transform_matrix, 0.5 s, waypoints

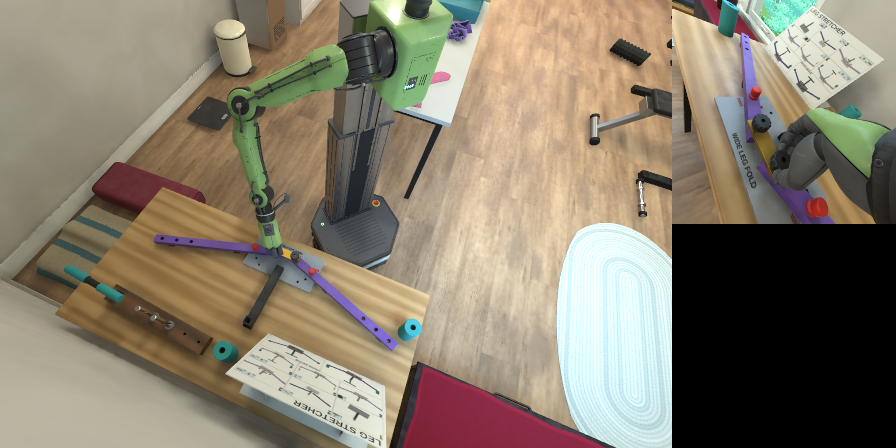R 225 -515 61, 1 0 -100, 98 -22 1, 25, tips 14 27 124, 24 67 125, 6 67 125, -10 40 62. Base. Camera 731 -581 1139, -41 25 -88, 43 90 5
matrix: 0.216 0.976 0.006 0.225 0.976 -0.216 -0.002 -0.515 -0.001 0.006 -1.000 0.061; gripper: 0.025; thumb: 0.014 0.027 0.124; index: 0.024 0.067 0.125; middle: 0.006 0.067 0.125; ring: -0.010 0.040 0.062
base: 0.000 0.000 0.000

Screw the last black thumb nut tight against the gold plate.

matrix: 0.668 0.743 -0.031 0.226 0.744 -0.668 0.026 -0.516 -0.002 -0.041 -0.999 0.061; gripper: 0.008; thumb: 0.021 0.061 0.110; index: 0.022 0.051 0.120; middle: 0.005 0.050 0.118; ring: -0.010 0.041 0.057
